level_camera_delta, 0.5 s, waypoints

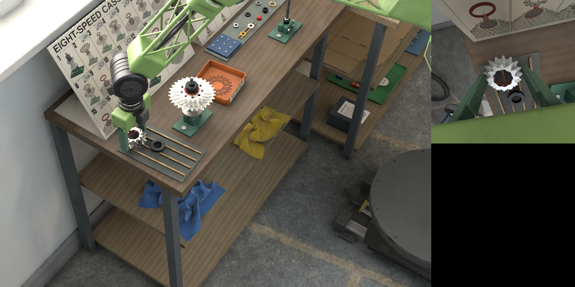R -210 1403 1158, -4 100 2, 51 0 86, 70. Base. Camera 1427, 1 78 63, 100 -1 0

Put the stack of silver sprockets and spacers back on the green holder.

R527355513500495500494 B500500500
